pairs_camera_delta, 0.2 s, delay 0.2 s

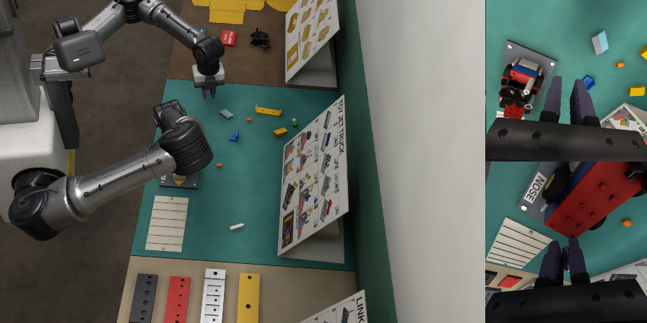R -185 -4 1667, 13 74 66, 67 -56 49, 12. L -111 -223 1779, -5 63 78, 98 -13 17, 16. Base. Camera 2194, 5 -63 -78

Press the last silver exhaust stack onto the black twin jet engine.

R: position x=-22 y=-51 z=+18 rotation rx=-8.1 ry=-5.4 rz=-37.7 grip=-12 | L: position x=+0 y=+0 z=+0 | base forward=+0 left=+0 turn_left=+0.0
